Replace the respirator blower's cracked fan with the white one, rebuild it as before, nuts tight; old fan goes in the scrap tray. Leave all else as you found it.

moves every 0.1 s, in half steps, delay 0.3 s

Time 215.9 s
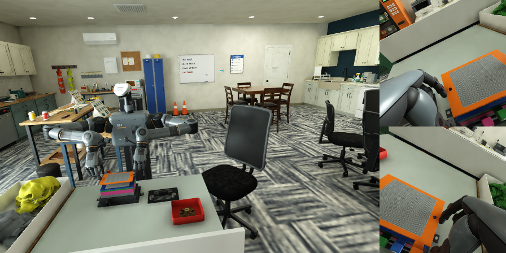C516 R368640499518597514502514401027t517517624i526577625m506544575r487540567e277591556 L418641509479598503475492597027t517484624i526423625m506456575r487460567e500598581

R507502503 L490502502
hold
Ri500499499
hold
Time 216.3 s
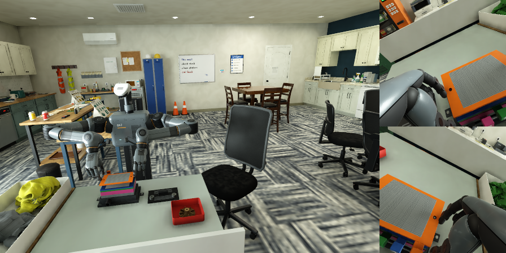C516 R368641499518597515502515401027t517517624i526577625m506544575r487540567e277590556 L418642509478598503476491597027t517484624i526424625m506456575r487460567e500598581

hold
L493498501
R508500501 L493500501
R508504501 L493502501
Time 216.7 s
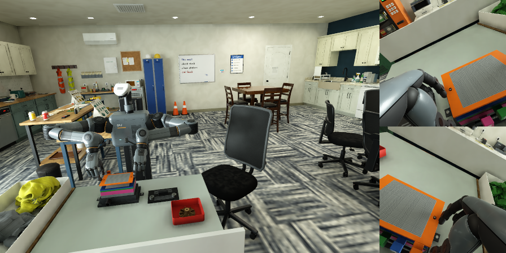C516 R368641499518597515502515401027t517517624i526576625m506544575r487540567e277590556 L418643509478598503476491597027t517484624i526424625m506456575r487460567e500599581

R508506501i500500501 L491504501
R508504501 L491504501i500499500
R508504501 L491504501i500499500
R507506503 L491504501
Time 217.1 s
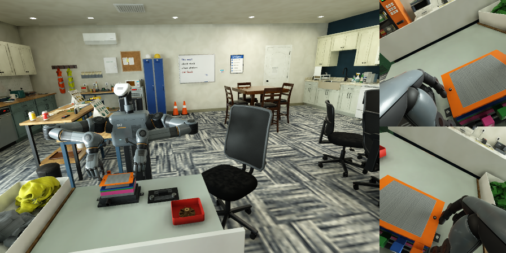C516 R368642499518597515502515401026t517517624i526576624m506544575r487540567e277591556 L418643509478598503476491597027t517484624i526424625m506456575r487460567e500599581

R507506505 L492504503
R507504503 L492504503
R506504502499496497500i500500499 L495504502
R506506502 L495506502
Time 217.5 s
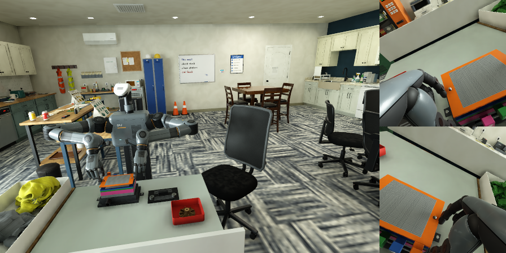C516 R368644498517597515502515401027t517517624i526576625m506544575r487540567e277591556 L418645508478598503476491597027t517484624i526423625m506456575r487460567e500600581

R506508502 L495506502
R504508502 L495504502
R504506502 L495502502
L495502502
